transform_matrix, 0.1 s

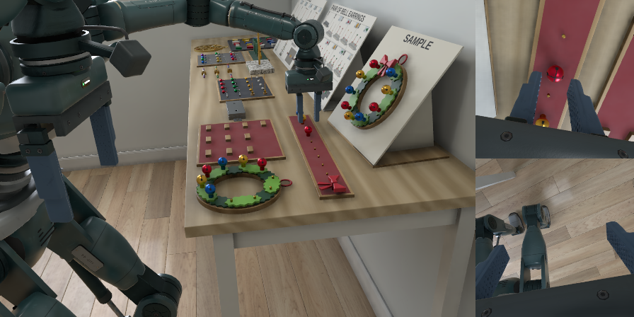R 281 -289 1044, 0 0 -100, 0 -100 0, 110. L 544 375 861, 0 0 -100, -99 -15 0, 31. Base. Camera 503 -670 1253, -13 89 -43, 99 11 -7
right matrix: 1.000 0.000 0.000 0.281 0.000 -1.000 0.001 -0.289 0.000 -0.001 -1.000 1.044; gripper: 0.110
left matrix: 0.148 -0.989 0.003 0.544 -0.989 -0.148 0.004 0.375 -0.004 -0.004 -1.000 0.861; gripper: 0.031
base: 0.000 0.000 0.000

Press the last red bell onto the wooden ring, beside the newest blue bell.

left matrix: 0.150 -0.989 0.005 0.543 -0.989 -0.150 0.005 0.375 -0.005 -0.006 -1.000 0.861
